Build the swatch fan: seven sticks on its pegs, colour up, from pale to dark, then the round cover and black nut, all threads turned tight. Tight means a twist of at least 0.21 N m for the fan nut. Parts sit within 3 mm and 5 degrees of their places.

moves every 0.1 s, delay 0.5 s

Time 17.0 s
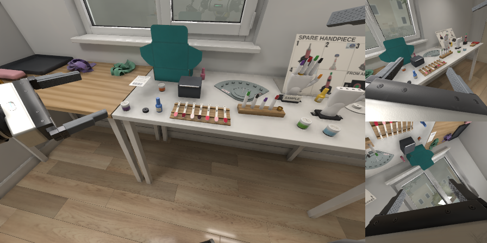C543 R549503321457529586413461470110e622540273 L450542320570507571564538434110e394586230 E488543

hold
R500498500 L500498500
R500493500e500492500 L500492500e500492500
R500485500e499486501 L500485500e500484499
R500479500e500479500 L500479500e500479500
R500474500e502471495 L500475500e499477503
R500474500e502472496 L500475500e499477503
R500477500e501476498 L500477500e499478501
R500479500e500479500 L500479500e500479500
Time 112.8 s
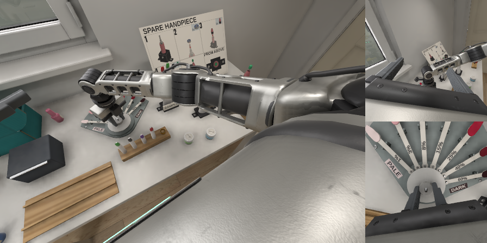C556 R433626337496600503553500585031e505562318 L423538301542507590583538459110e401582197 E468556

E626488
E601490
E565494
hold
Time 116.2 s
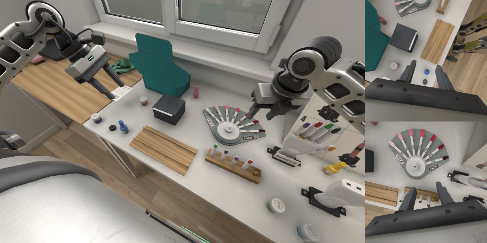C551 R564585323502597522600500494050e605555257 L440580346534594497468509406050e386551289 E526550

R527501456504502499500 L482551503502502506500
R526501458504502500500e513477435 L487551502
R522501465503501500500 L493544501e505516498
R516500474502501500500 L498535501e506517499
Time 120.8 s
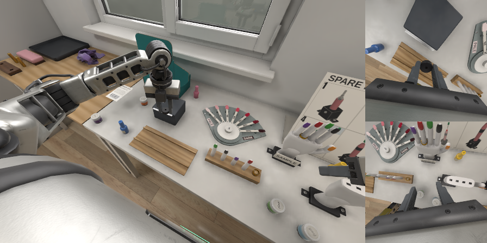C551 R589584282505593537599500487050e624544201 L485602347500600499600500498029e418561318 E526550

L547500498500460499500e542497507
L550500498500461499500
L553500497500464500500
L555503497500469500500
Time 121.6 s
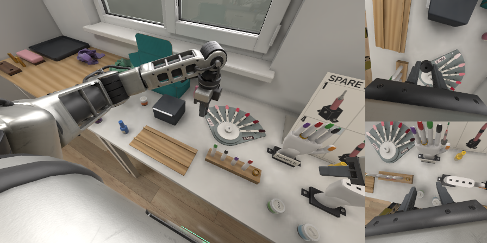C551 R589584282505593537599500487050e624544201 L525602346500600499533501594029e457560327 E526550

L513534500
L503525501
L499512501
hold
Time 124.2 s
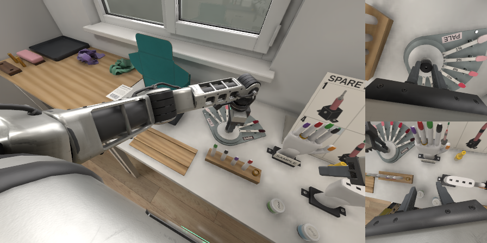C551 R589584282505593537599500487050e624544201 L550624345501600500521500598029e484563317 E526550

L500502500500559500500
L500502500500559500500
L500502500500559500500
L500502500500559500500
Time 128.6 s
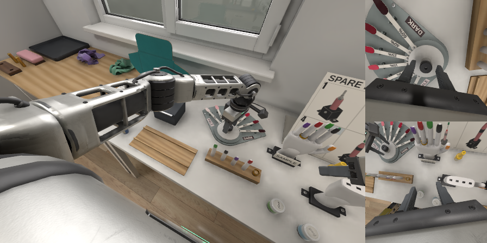C551 R589584282505593537599500487050e624544201 L550625345500600500433500426052e484555321 E526550

L500500500500443500500
L500500500500443500500
L500500500500443500500e501507497
L500500500500443500500
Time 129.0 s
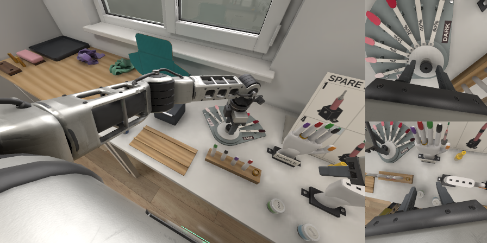C551 R589584282505593537599500487050e624544201 L550625345500600500522500402052e483557320 E526550

L500500500500442500500
L500500500500442500500
L500500500500447500460
L500500500500467500460
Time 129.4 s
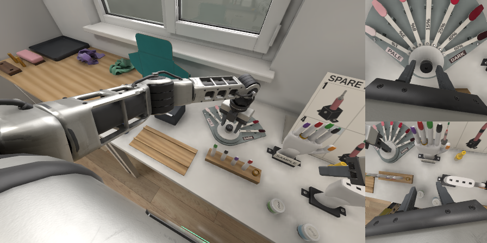C551 R589584282505593537599500487050e624544201 L550625345500600500583500444052e483558320 E526550

L500500500500488500460
L500500500500498500471
L500500500500504500500
L500500500500524500500
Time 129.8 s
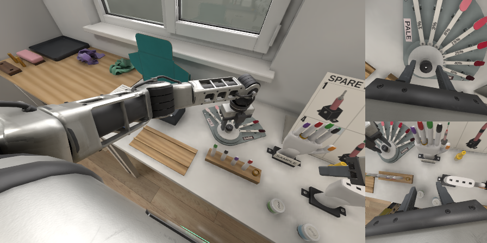C551 R589584282505593537599500487050e624544201 L550624345501600500597499526052e483561318 E526550

L500500500500545500500
L500500500500555500500
L500500500500557500500
L500500500500558500500
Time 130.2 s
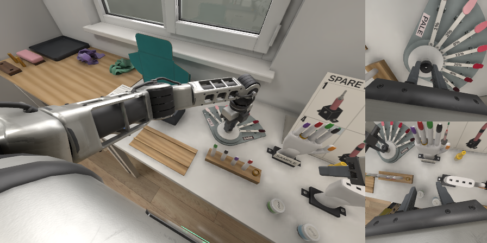C551 R589584282505593537599500487050e624544201 L550624345500600500585499553029e483561318 E526550

L500500500500558500500
L500500500500557500500
L500500500500557500500
L500500500500557500500
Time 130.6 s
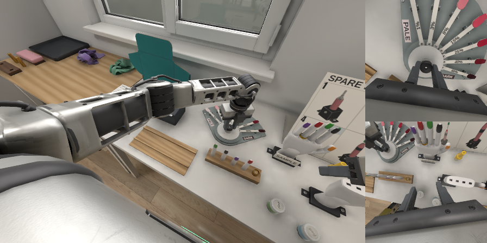C551 R589584282505593537599500487050e624544201 L550624345501600500600499501029e483560319 E526550

L500500500500558500500
L500500500500558500500
L500500500500557500500
L500500500500557500500
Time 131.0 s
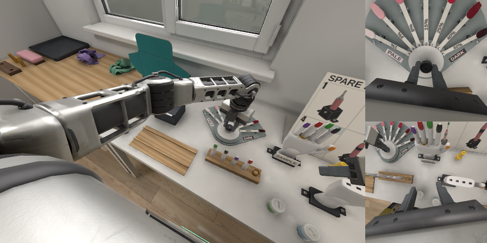C551 R589584282505593537599500487050e624544201 L550624345500600500558500418029e483557320 E526550

L500500500500558500500
L500500500500558499500e498501501
L500500500500557499500
R500500500 L500500500500557500500
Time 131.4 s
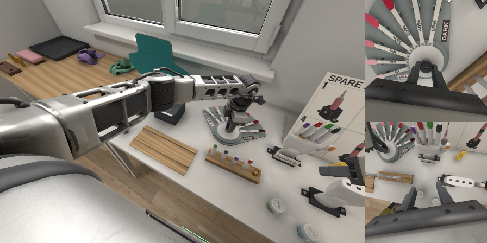C551 R589584282505593537599500487050e624544201 L550625345500600500486500401029e484556320 E526550

L500500500500558500500
L500500500500558499500
L500500500500557499500
L500500500500557499500
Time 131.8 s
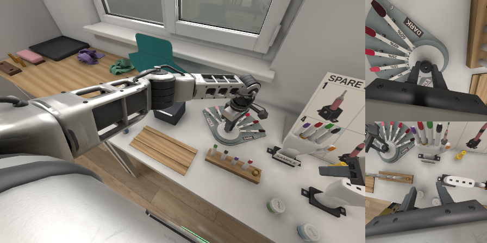C551 R589584282505593537599500487050e624544201 L550624345500600500411500455029e484555321 E526550

L500500500500554499500
L500500500500534500500
L500500500500512500500
hold
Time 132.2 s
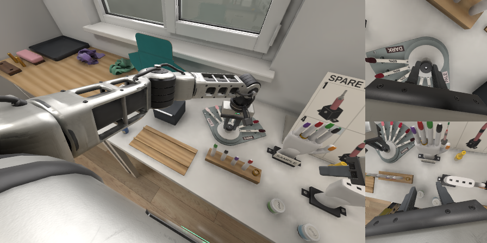C551 R589584282505593537599500487050e624544201 L550624345500600500407500538029e484553321 E526550

hold
L500500500500500500510
L500500500500500500509
hold
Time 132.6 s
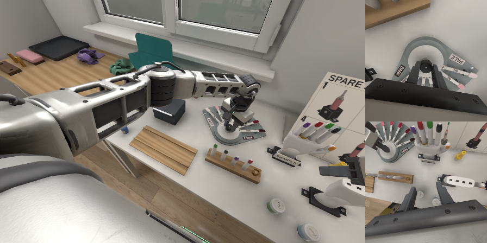C551 R589584282505593537599500487050e624544201 L550624345500600500445500584029e484552322 E526550

hold
L500500500500487500514
L500500500500464500500
L500500500500448500500
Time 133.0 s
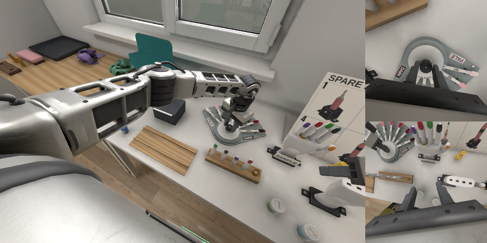C551 R589584282505593537599500487050e624544201 L550624345500600500447500585039e484552322 E526550

L500500500500442500500
L500500500500441500500
L500500500500442500500
L500500500500442500500
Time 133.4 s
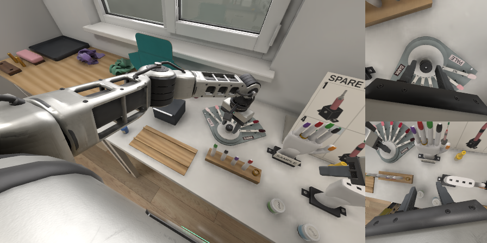C551 R589584282505593537599500487050e624544201 L550624345500600500435500576052e484552322 E526550

L500500500500441500500e499506498
L500500500500441500500
L500500499500442500500
L501500500500442500500
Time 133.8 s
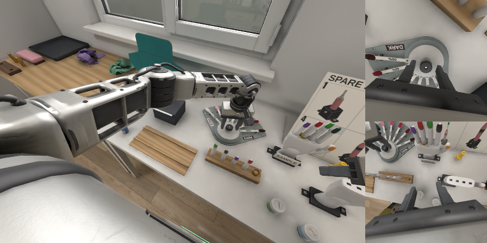C551 R589584282505593537599500487050e624544201 L550624345500600500400500490052e484553321 E526550

L500500500500442500500
L500500500500442500500
L500500500500441500500
L500500500500441500500
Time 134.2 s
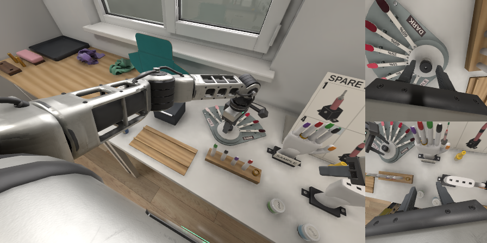C551 R589584282505593537599500487050e624544201 L550624345500600500435500424052e484555321 E526550

L500500500500442500500
L500500500500442501500
L500500500500441501500
L500500500500441500500e500507496
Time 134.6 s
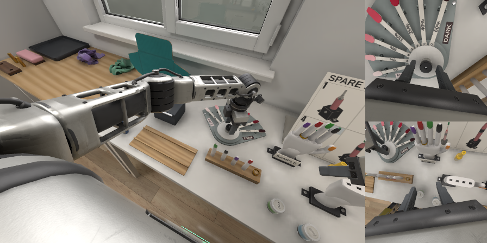C551 R589584282505593537599500487050e624544201 L550624345500600500527499404052e483557320 E526550

L499500500500442500500
L500500500500442500500
L501500500500442500500
L500500500500442500500
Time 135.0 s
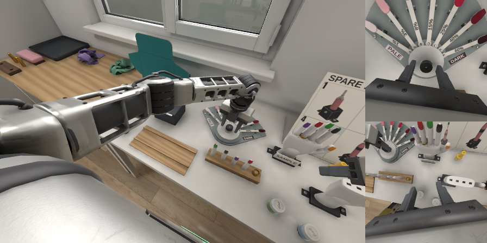C551 R589584282505593537599500487050e624544201 L550624345500600500586500449052e483558320 E526550

L500500500500441500500
L500500500500454501460
L500500500500478501460
L500500500500495500462
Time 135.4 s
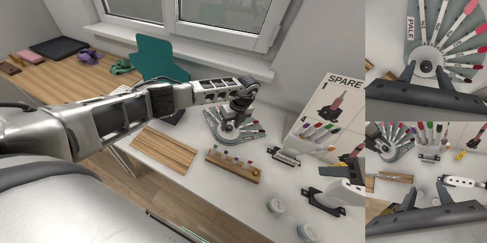C551 R589584282505593537599500487050e624544201 L550625345500600500590500543052e483561318 E526550

hold
L500500500500500500500
hold
hold
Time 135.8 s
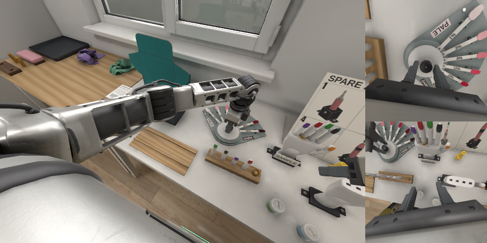C551 R589584282505593537599500487050e624544201 L550625345500600500547500588029e484562317 E526550

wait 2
L500500500500525500500
L500500500500549500500
L500500500500558500500
L500500500500559500500
L500500500500559500500
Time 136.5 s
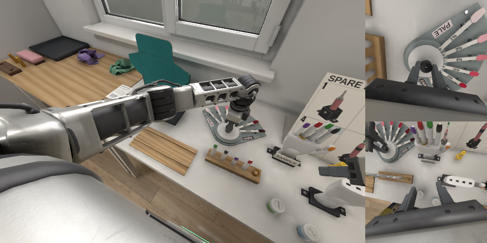C551 R589584282505593537599500487050e624544201 L550625345500600500547500588029e484562317 E526550

L500500500500559500500
L500500500500559500500
L500500500500559500500
L500500500500559500500
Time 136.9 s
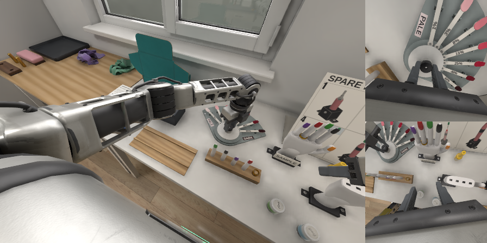C551 R589584282505593537599500487050e624544201 L550625345500600500596500529029e484560318 E526550

L500500500500559500500
L500500500500559500500e499500501
L500500500500559500500
L500500500500559500500
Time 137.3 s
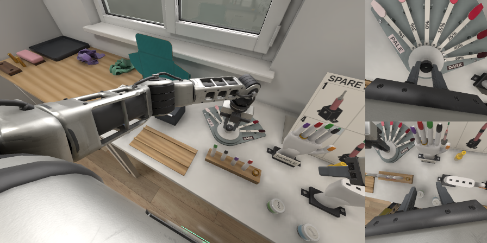C551 R589584282505593537599500487050e624544201 L550625345500600500589500454029e484558319 E526550

L500500500500559500500
L500500500500559500500
L500500500500559500500
L500500500500560500500
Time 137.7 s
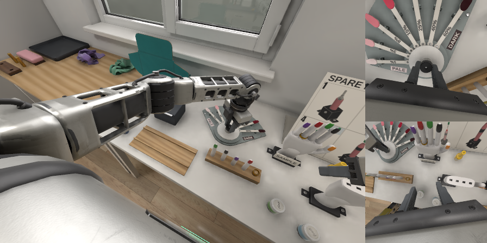C551 R589584282505593537599500487050e624544201 L550624345500600500510500401029e483557320 E526551

L500500500500559500500
L500500500500559500500
L500500500500559500500
L500500500500559500500
